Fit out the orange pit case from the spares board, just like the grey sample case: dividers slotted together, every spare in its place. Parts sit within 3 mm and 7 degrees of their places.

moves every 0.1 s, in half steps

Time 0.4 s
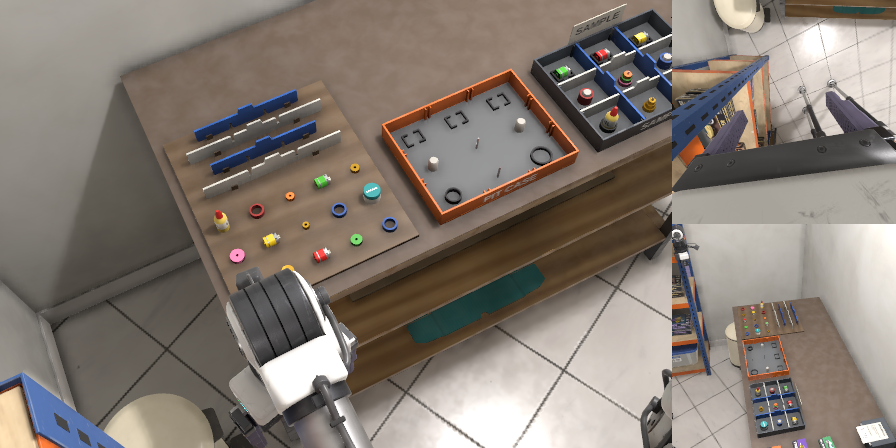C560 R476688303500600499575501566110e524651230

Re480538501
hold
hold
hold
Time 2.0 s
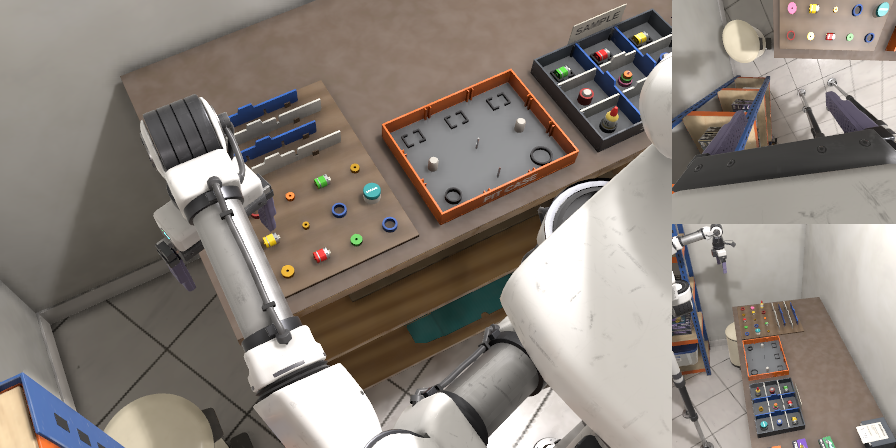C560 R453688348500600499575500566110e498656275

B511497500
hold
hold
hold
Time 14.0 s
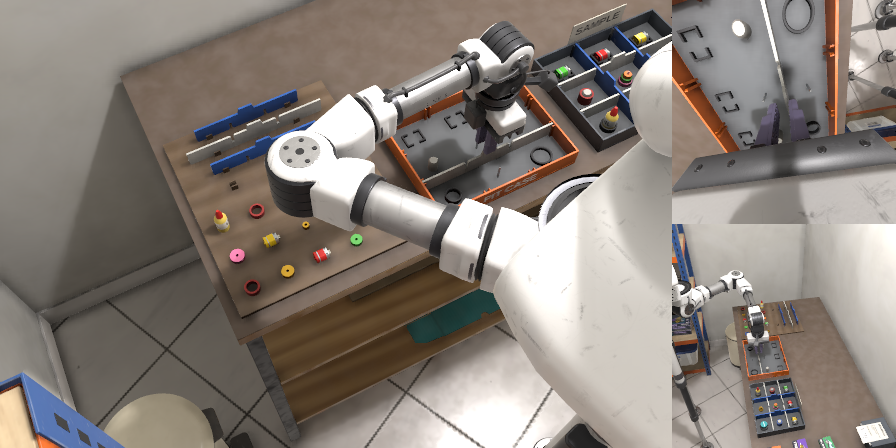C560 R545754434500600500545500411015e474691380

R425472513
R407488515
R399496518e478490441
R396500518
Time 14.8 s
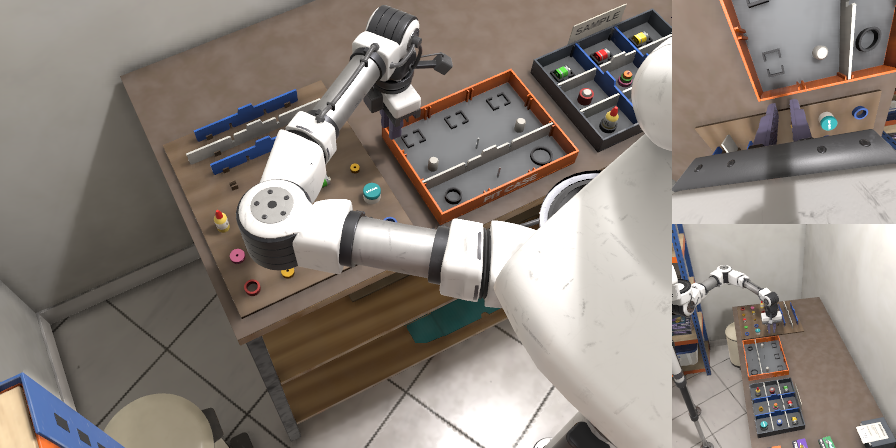C560 R502750441500600499545499411018e467689359

R395500520e495494479
R393500518e497494486
R394500517e498496490
R394500517e500500500
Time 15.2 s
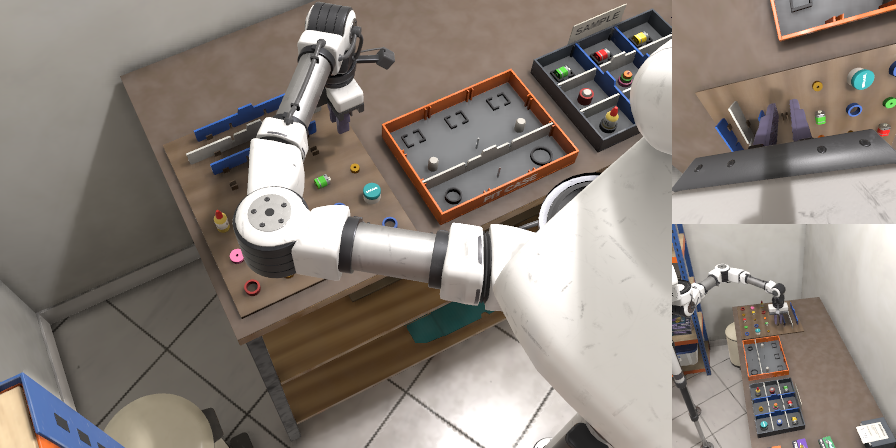C560 R479750444500600499545499411018e467688356

R394500517e500496506
R396502518
R395500520
R400500519
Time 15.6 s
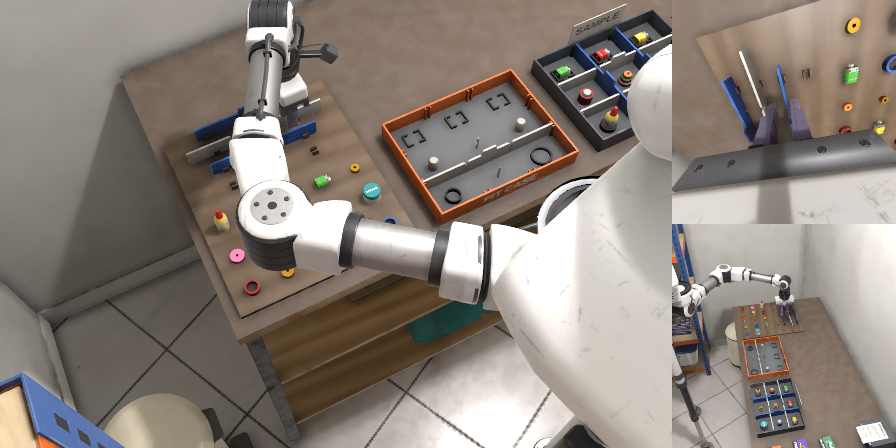C560 R460750448501600499545499411018e467688359

R407504515500500503500
R427506511e507500525
R451508509e505498521
R475506507
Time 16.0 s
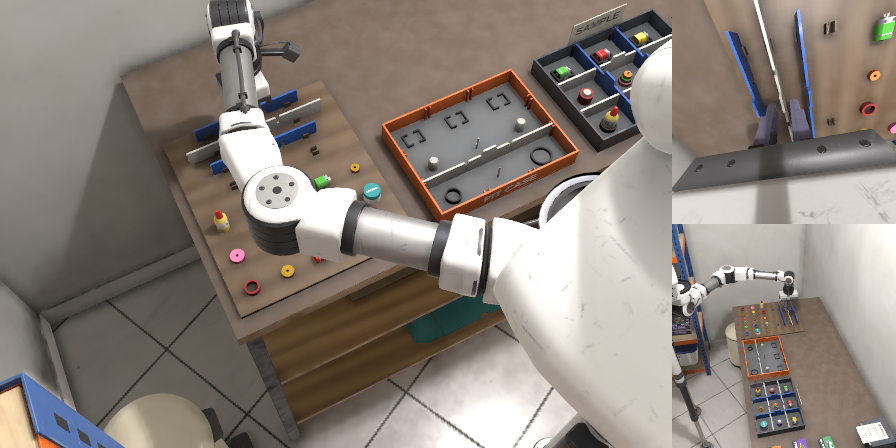C560 R444752450500600499545499411018e469688364

R490506502
hold
hold
hold
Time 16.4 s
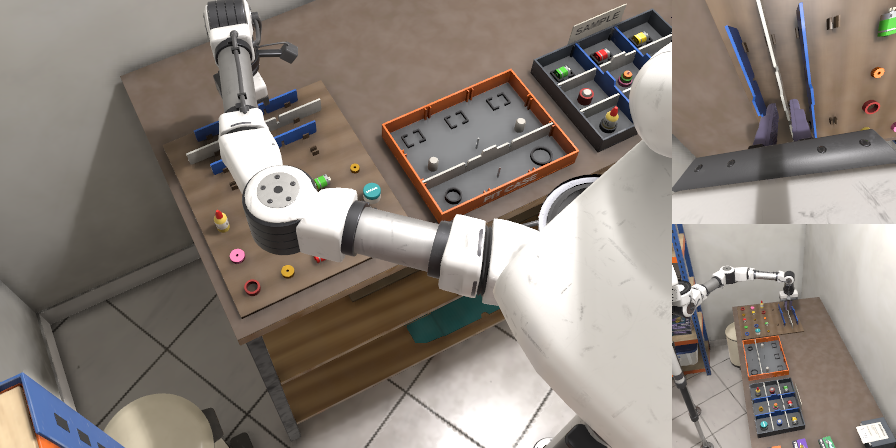C560 R443752450500600499545499411018e469689365

R500508500e500496503
R500518500
R501528501
R503536500
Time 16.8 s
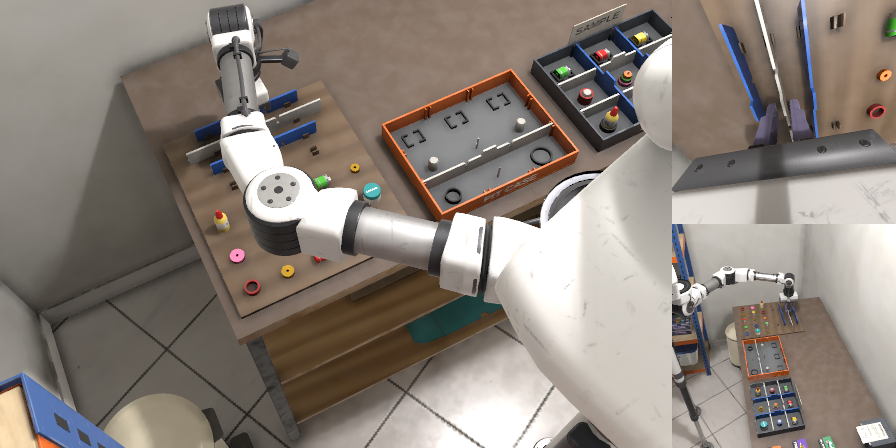C560 R443756450500600499545499411018e469689365

R500530500
R500522500
hold
R500504500
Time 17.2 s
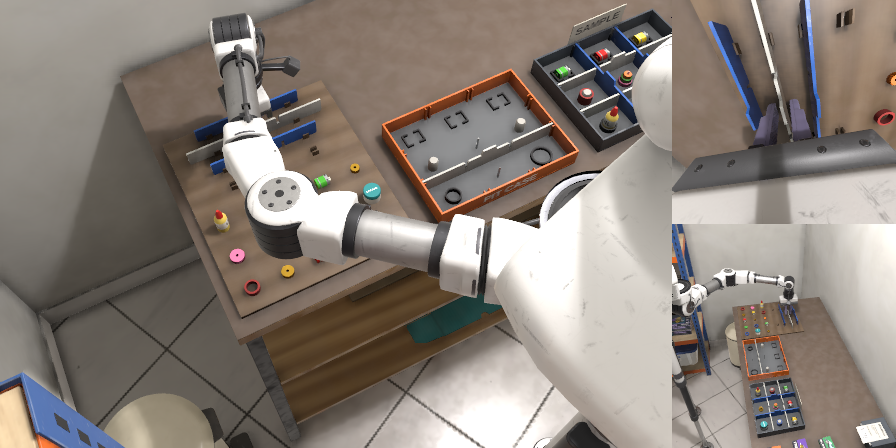C560 R443760450500600499545499411018e469692365

R500500500500500500482
hold
hold
hold
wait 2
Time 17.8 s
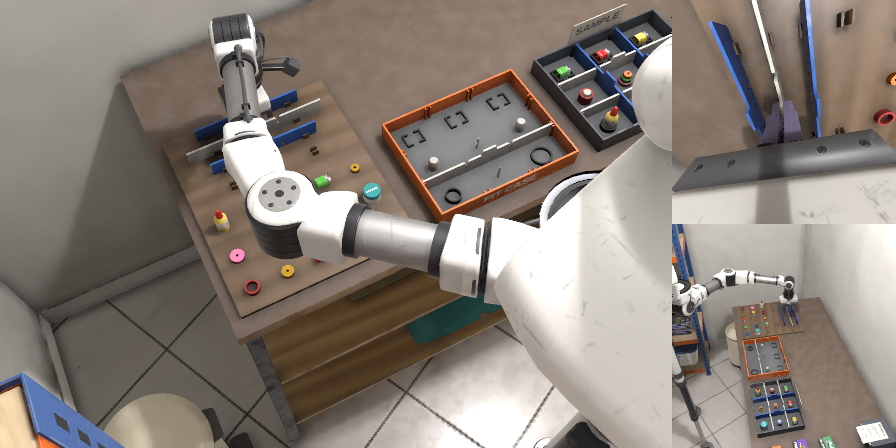C560 R443760450500600499545499411003e469692365

hold
hold
R500488500
R500472500
R500452500
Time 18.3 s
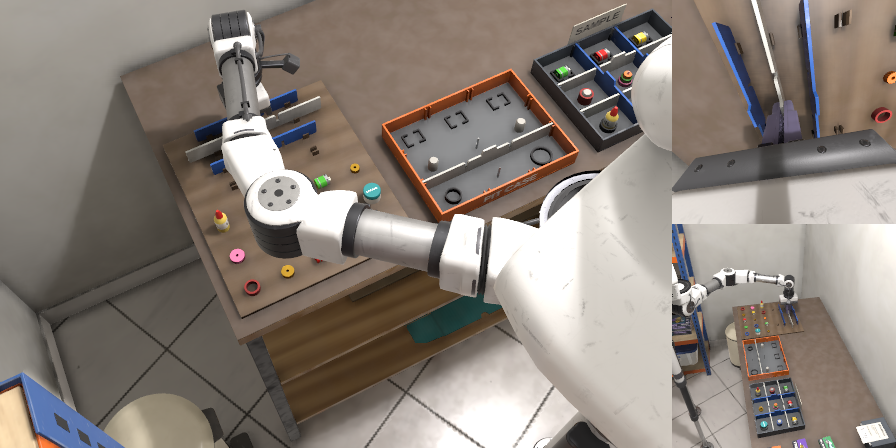C560 R443757450499600499545499411003e469691365

R504442498e497464494
R525444499
R552456499
R578474498
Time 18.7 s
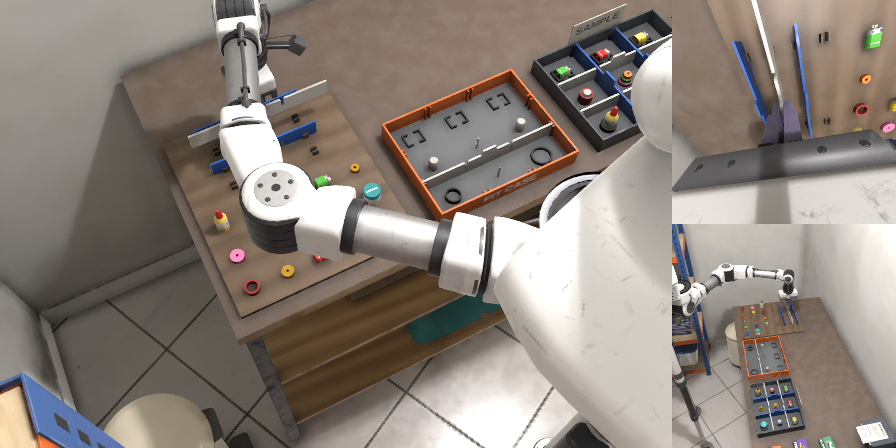C560 R447747450499600499545500411003e468685363

R595488498
R605496499e497498489
R608498499e498496496
R609500497e500498503
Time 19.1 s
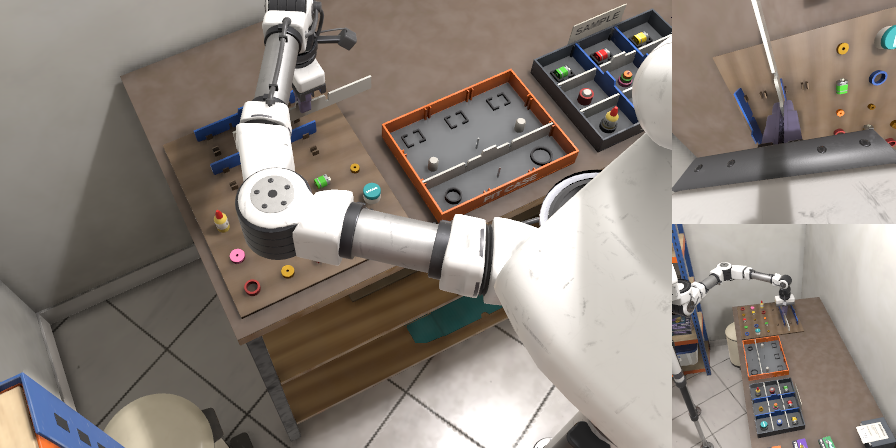C560 R469744450499600499545500411003e468684361

R610502499e502500510
R610500499e506496520
R610500499
R610500499
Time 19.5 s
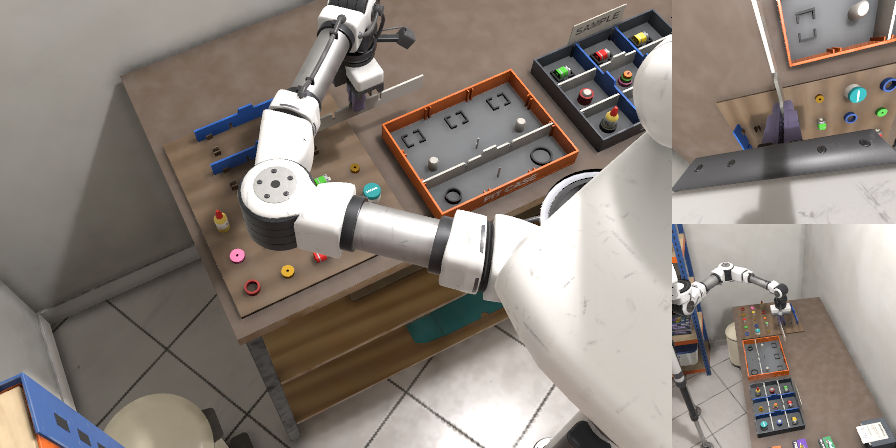C560 R493745450499600499545500411003e468683364

R609500497
R609500497
R609500497e516496548
R609500497e520492549
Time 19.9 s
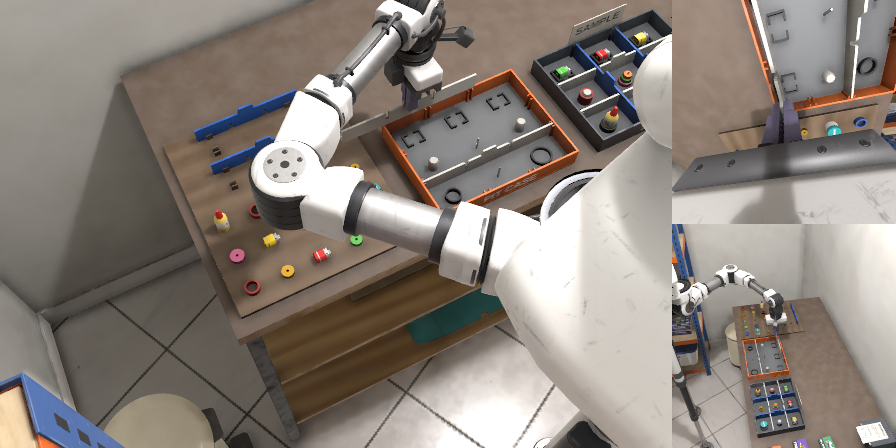C560 R516745450499600500545500411003e471684373

R606502497e525496556
R596510499
R582518500
R555526499
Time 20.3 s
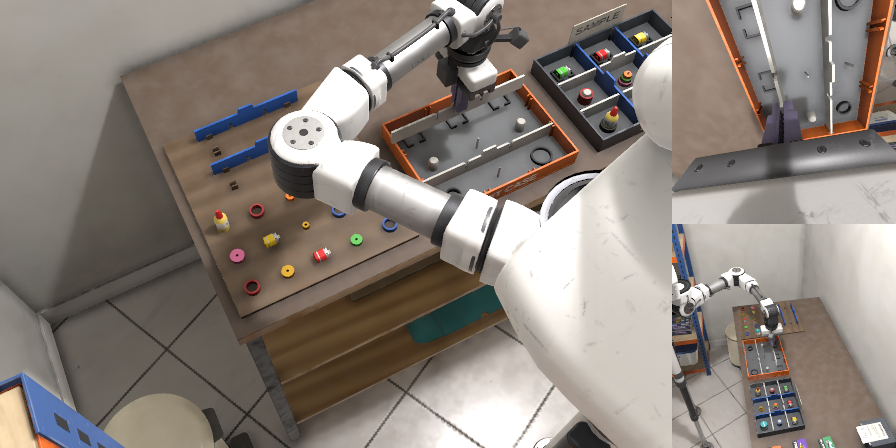C560 R534746450499600499545500411003e477685384

R525526499
R507516498
hold
R500500500
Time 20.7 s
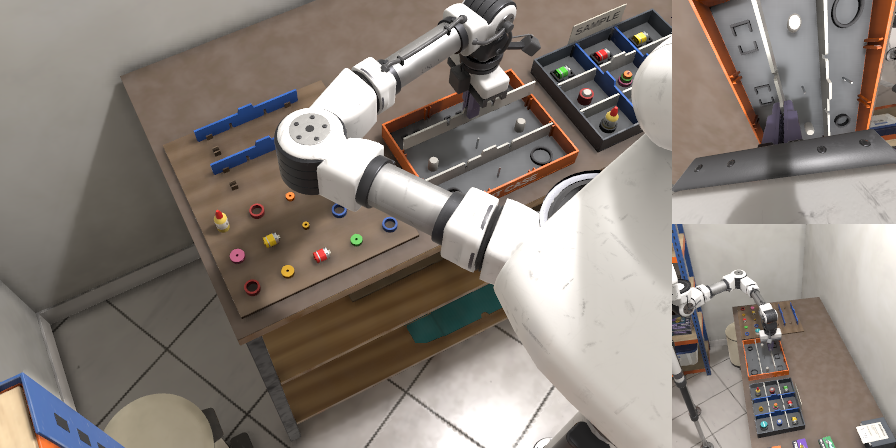C560 R540750450499600500545500411003e478687386

hold
hold
R500506500
R500512500
R500518500
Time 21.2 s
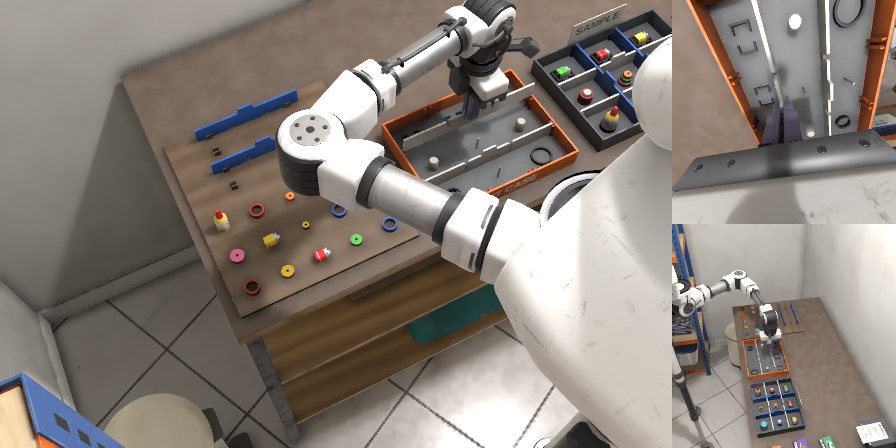C560 R540752450499600500545500411003e478688386

R500520500
R500528500e501508501
R500534500
R500532500
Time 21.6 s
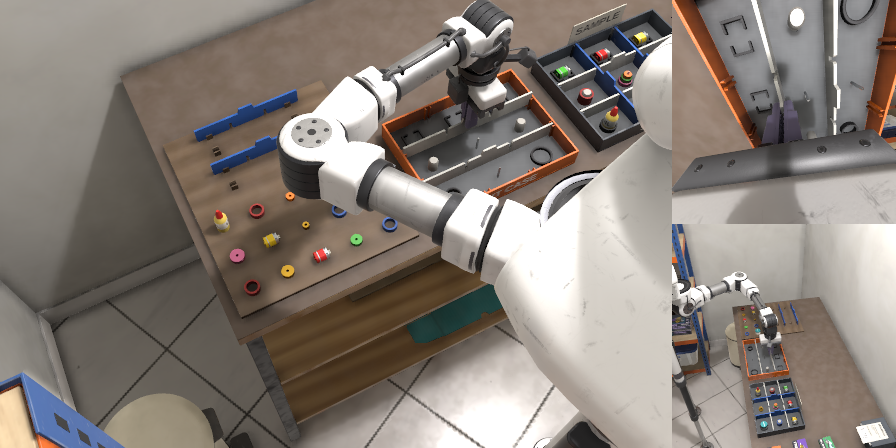C560 R540758450499600500545500411003e478690386

R500526500
R500514500
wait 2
R500502500500500500512
hold
